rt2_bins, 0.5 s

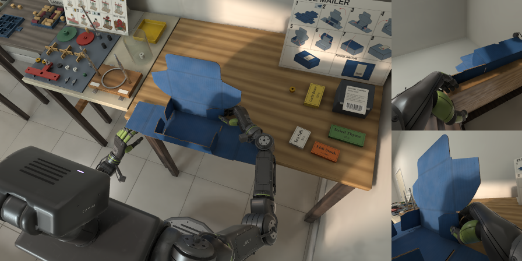R 583 -83 922, 4 87 -49, 87 21 45, 0, tips 20 43 122, 21 61 124, 4 50 125, -13 53 121, -28 55 109. L 435 265 823, 89 -45 -11, -10 5 -99, 58, tips 15 -10 124, 21 -83 126, 4 -83 126, -12 -83 122, -27 -86 109. Base. Camera 50 -325 1866, 40 29 -87, 37 -92 -14

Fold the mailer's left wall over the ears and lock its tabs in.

0 128 128 128 128 128 128 254 128 128 128 128 128 128 128 128 128 128 128 128 128 128 128 128 123 166 133 137 117 101 128 128 128 128 128 128 128 128 128 128 128 128 128 128 128 128 128 128
